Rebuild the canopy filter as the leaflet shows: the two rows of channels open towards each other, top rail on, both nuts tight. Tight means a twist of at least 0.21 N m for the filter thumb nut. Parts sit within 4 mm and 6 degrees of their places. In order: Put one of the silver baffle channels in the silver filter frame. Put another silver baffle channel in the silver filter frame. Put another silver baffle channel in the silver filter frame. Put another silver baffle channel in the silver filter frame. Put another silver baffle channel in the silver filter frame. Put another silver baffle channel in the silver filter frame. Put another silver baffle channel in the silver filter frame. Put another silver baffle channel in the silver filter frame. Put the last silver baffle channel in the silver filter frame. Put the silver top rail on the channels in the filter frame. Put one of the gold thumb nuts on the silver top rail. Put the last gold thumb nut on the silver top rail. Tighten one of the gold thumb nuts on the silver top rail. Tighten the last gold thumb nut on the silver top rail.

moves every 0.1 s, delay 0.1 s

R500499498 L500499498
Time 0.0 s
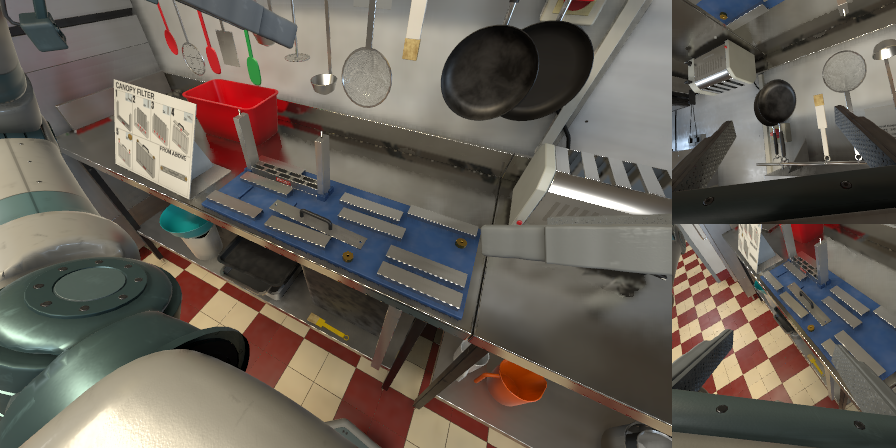C547 R543551292444560557583536543128e642569252 L476522356573545552441502581128e374555341 E535546

R500497498 L500497498e501498501
R500492498e500494500 L500491498e501493501
R500483498e500486500 L500483498e500484500
R500474498e500477500 L500474498e498474498
R500466498e500469500 L501466498e493463492
R500462498e500465501 L501461497e487456485
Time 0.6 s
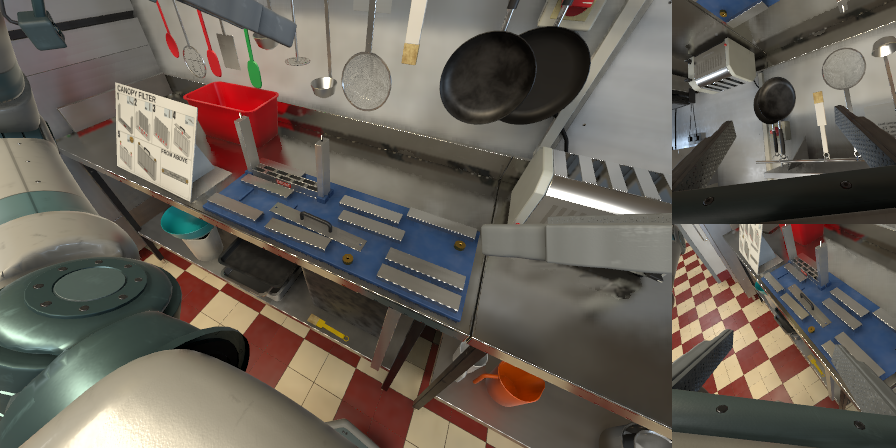C547 R543551292444560557583537543128e642568252 L475522356573545552441502581128e373555340 E535546

R501464498e500467500 L500463498e493461491
R501466498e500469500 L500466498e496465495
R501469498e500472500 L501468498e501470501
R501470499e500472500 L501469499e499469498
R500473499e500475500 L501471498e501473501
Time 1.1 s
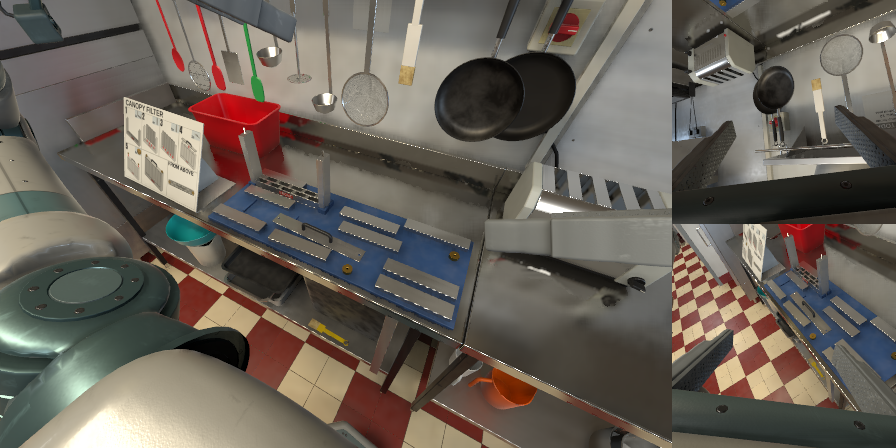C547 R543550292444560557583536543128e642567253 L476521356573545552441502581128e371552337 E535546

R500473498e500476500 L500473497e500475500
R500475497e500477499 L500474497e503478504
R500478498e500481498 L500478498e512486514
R500486498 L501485498e515494517
Le512500514
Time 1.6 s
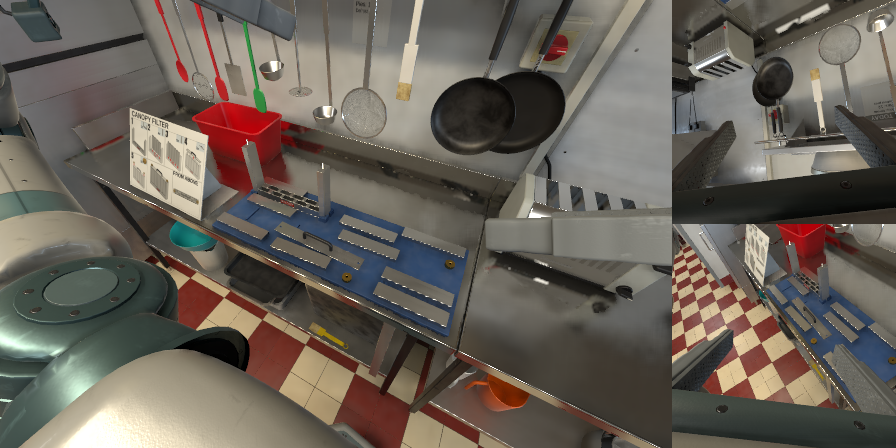C547 R543550292444560557583536543128e642567252 L475521356573545552441502581128e371552338 E535546

hold
hold
hold
hold
B500503500
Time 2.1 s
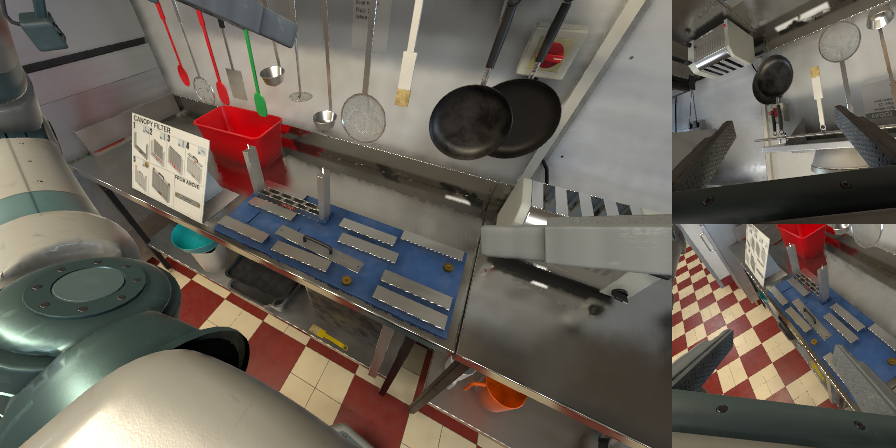C547 R543551292444560556583536543128e642568252 L476522356573545552441502581128e374555341 E535546

B500509501
B501516503
B502524504
B502531505
B502538505
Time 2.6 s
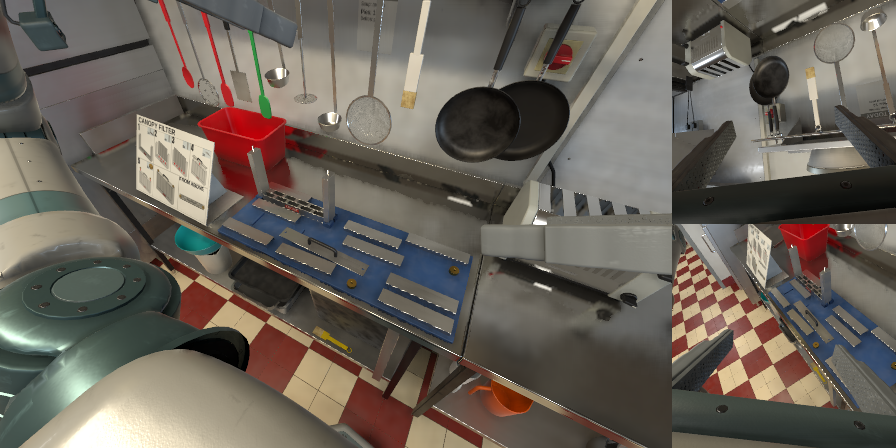C547 R543551292444560557582537543128e641568253 L476522356573545552441502581128e373555342 E535546

B502544507
B503550508
B503554508
B503559508
B503562509
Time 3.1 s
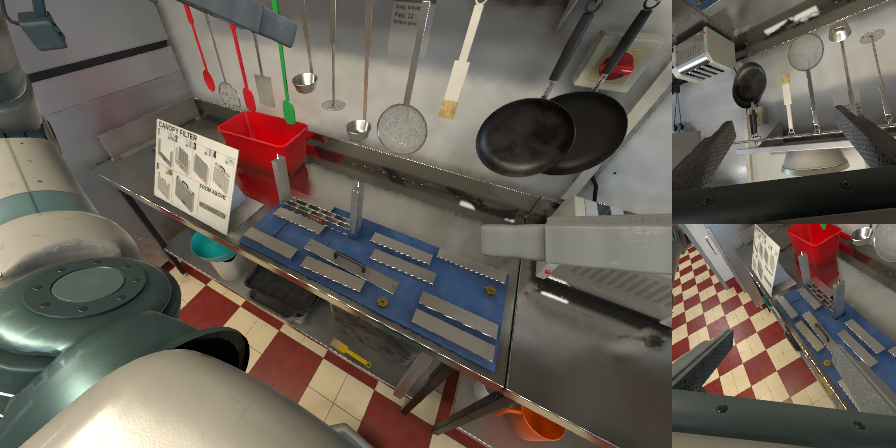C547 R543551292444560557582536543128e641568253 L476522356573545552441502581128e374555341 E535546

B503565510
B503567511
L499499498 B504569511
B504568511
B504567510
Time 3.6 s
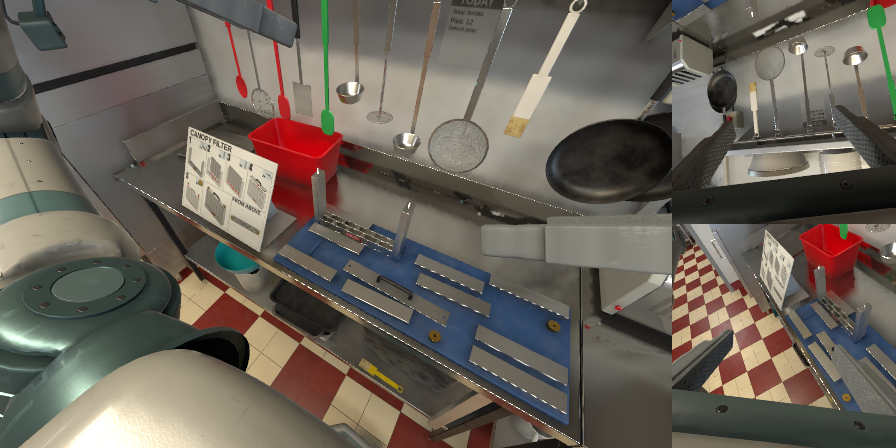C547 R543551292444560557583536543128e642568252 L476522356573545552441502581128e374555341 E535546

B503566510
B503564509
B503561509
B503556509
B503551508
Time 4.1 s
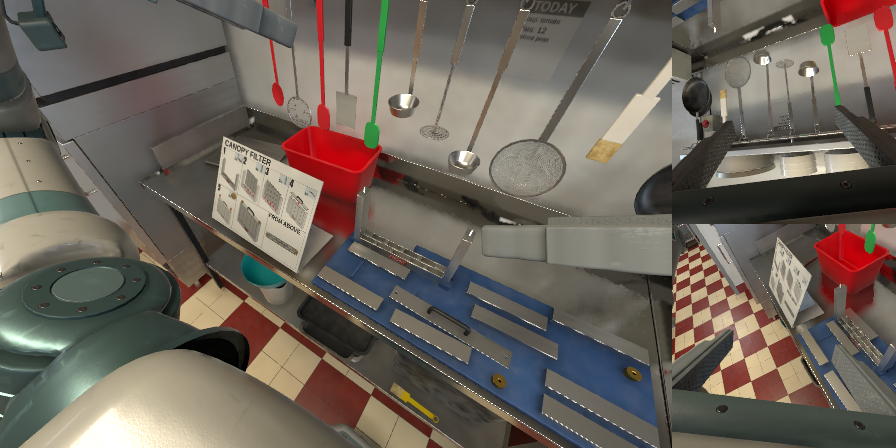C547 R543551292444560557583536543128e642568252 L476522356573545552441502581128e374555340 E535546

B503546507
B502541506
B502534505
B501527504
B501519503
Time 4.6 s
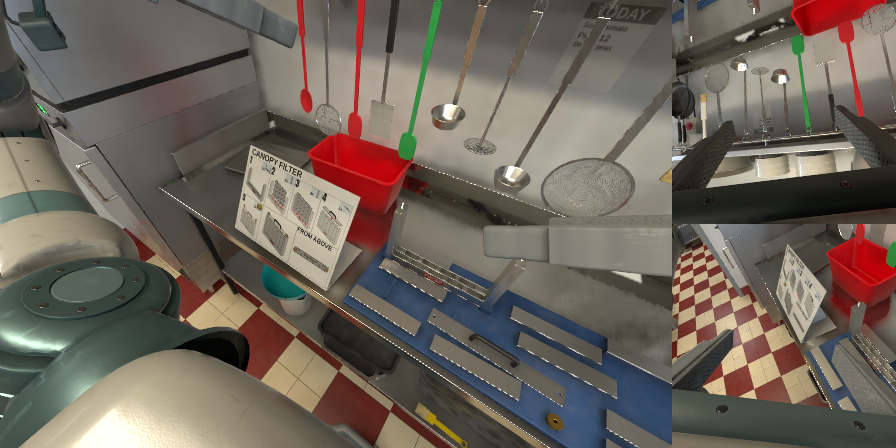C547 R543551292444561556583536543128e643568251 L476523356573545552441502581128e374554340 E535546

B501512502
hold
hold
hold
hold
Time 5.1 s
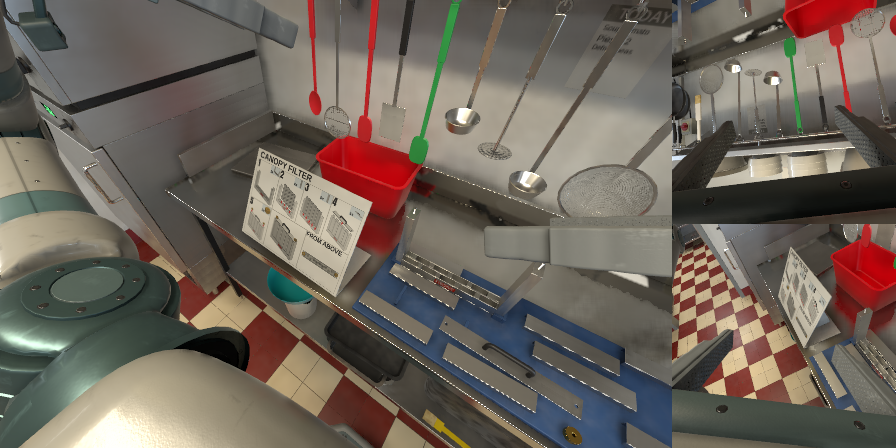C547 R543551292444560557583536543128e643568251 L476522356573545552441502581128e374554340 E535546

hold
hold
hold
hold
hold
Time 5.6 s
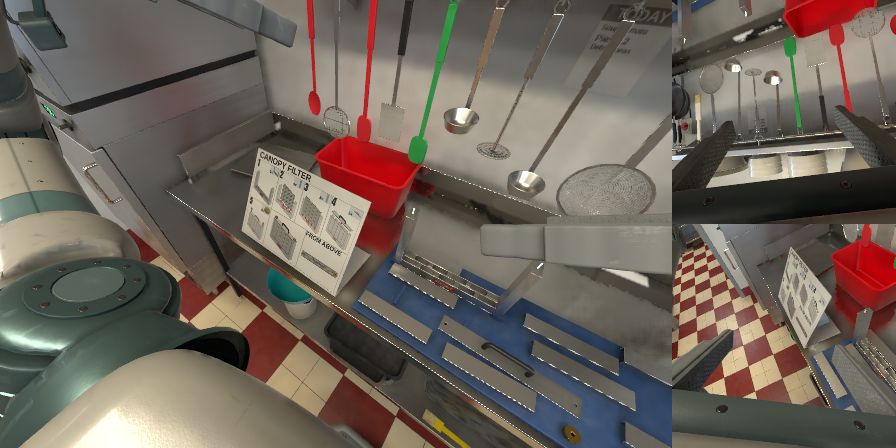C547 R543551292444560556583536543128e642568252 L476522356573545552441502581128e374555341 E535546

E497500
E480501
E450503
E416504
E387506
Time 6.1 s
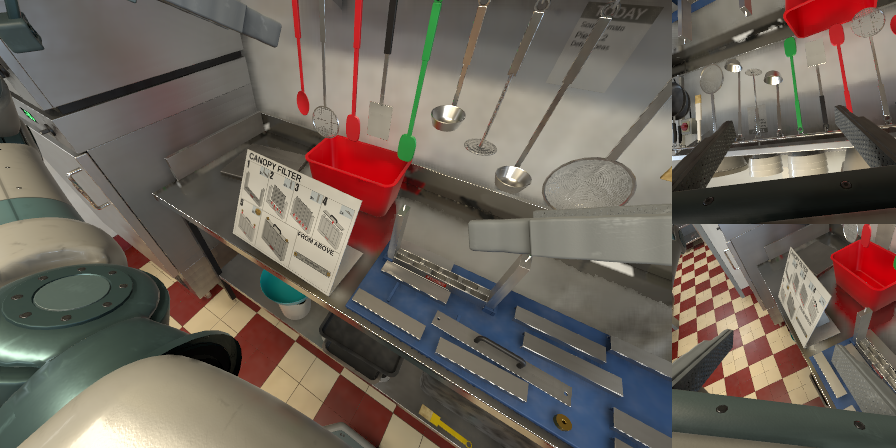C547 R538551295440560553579536549128e640568262 L467522354569545557436502576128e367555332 E531547

E373506
E374506
E393505
E426504
hold
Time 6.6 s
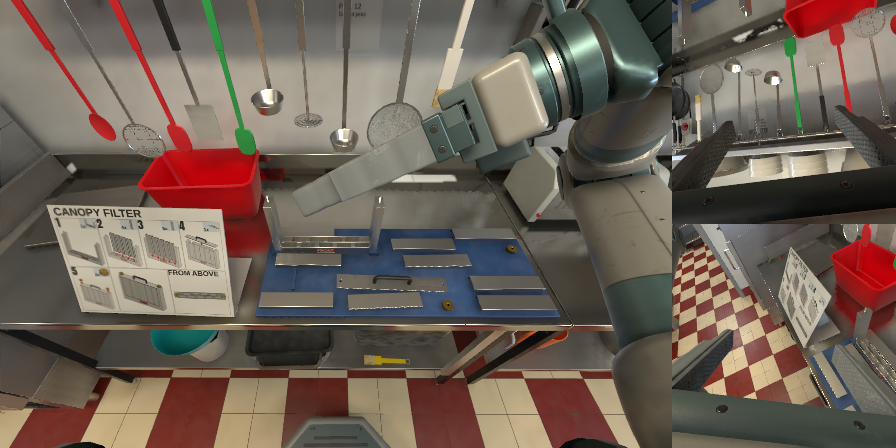C549 R494551306421560509537536585128e596568337 L401522314524545586403502526128e332554238 E496548

hold
hold
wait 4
L502499499
L504499499500502500500
L508500499500504501500
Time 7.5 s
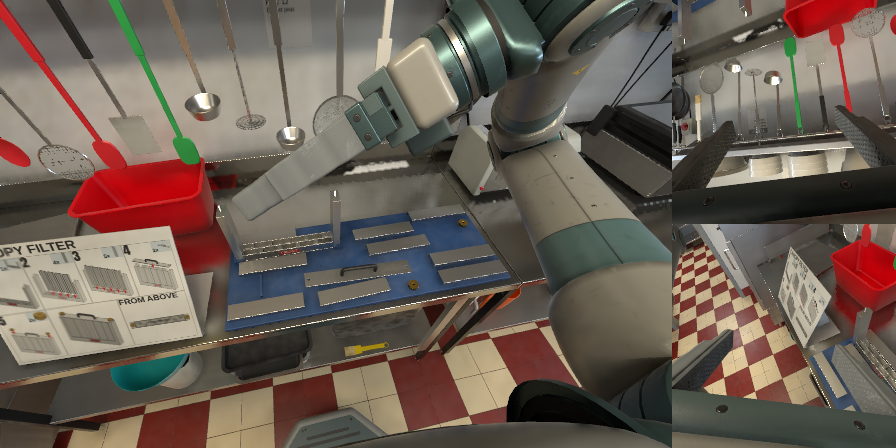C549 R483550305420560498525536590128e580567350 L390521300512545589401502512128e332554215 E488549

L514501498499507501500e500500501
L520503498499510502500e501498497
L526503496498514502500e500498496
L531504495499517503500e501499498
L536503493499520502500e500500499
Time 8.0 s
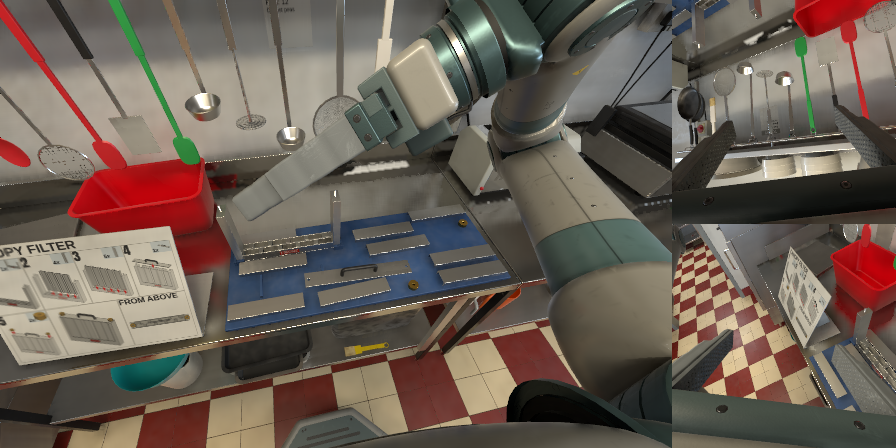C549 R483551305420560498525536590128e580568350 L395522299519546587402501522128e332554215 E488549

L541502491500523501500e501500500
L546499488500526500500e501499499
L549496485501528499500e500498499
L551491482503529497500e501497498
L552486480505530495500e500498498
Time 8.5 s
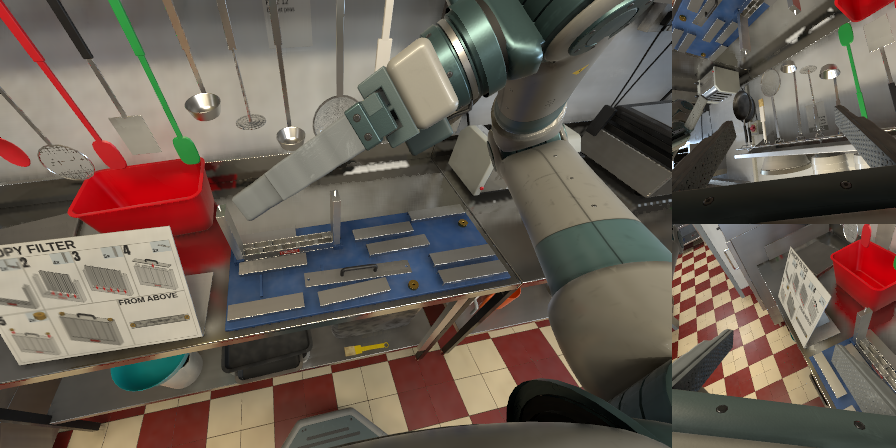C549 R483550305420560498525536590128e580567350 L411524296544547576414499550128e332553213 E488549

L551479478507530492500e500499498
L548472477509530488500e500500497
L544464477511528485500e501500497
L538455479512526481500e501499496
L530447482514522478500e501497496
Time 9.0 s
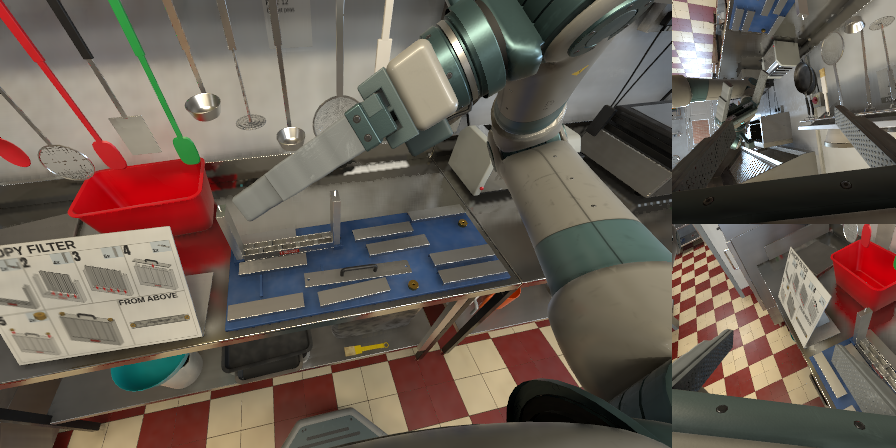C549 R483551305420560498525536590128e580568350 L430516288575535556440501580128e333552212 E488549

L521439488515518475500e502498495
L510435496515512472500e501497494
L497431505515506470500e501498494
L485431516513500468500e502499495
L473435528510494467500e501500497
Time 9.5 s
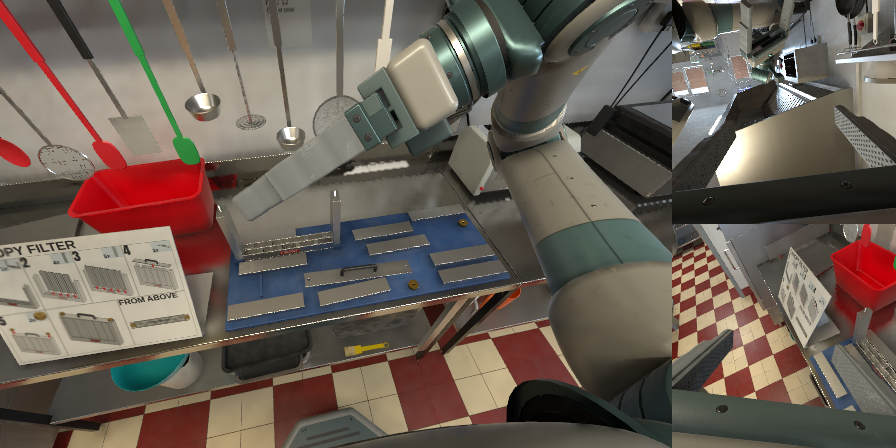C549 R483551305420560498525536590128e580568350 L437494284592498539461500592128e333550209 E488549

L464444540506489466500e500501502
L459457553500486467500e500504508
Re501502500 L458475565492484468500e498505516
L462496575484483470500e498507523
L468518581478483474500e498508528
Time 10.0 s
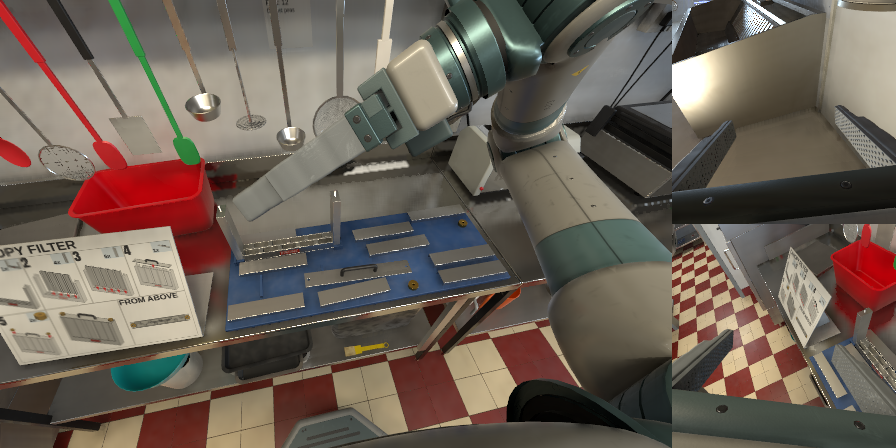C549 R483551305420560498525536590128e580568350 L424474300576457548452513587128e333551210 E488549

Re500501500 L476540583473483479500e498507531
L483561583468484484500e500507532
L491582580463484490500
L500596569461486496500
L507608556460489502500
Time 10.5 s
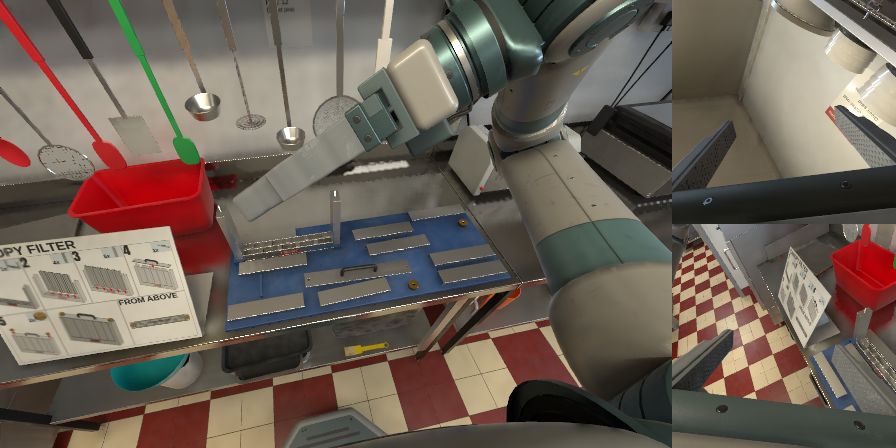C549 R483550305420560498525536590128e580567350 L413488332550461577445554563128e332553221 E488549

L513616541459492507500
L518620525458495511500
Re500504500 L520620509459497514500e503496529
L521617495460500517500e503494527
L520611482462503518500e504493526
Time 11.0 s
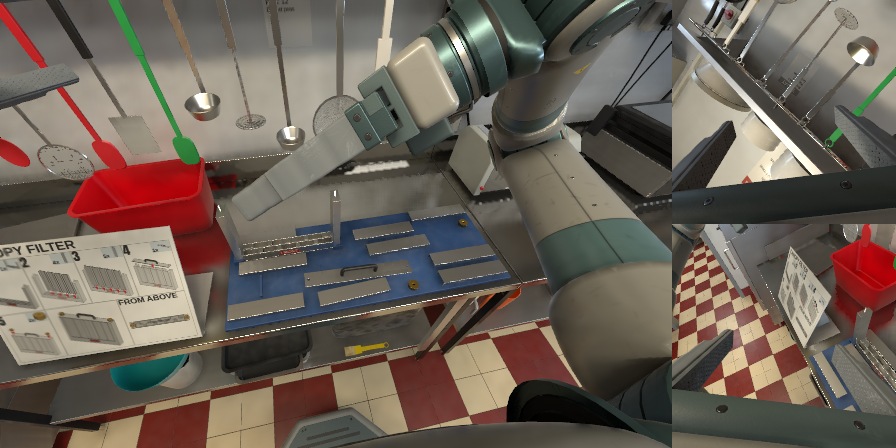C549 R483550305420560498525536590128e580567350 L416532348541511591435573520128e332553231 E488549

L517602471463506519500e504493525
L514592462465508519500e504494524
L511582457468509518500e504492521
L508571454471510517500
L505560453474510515500
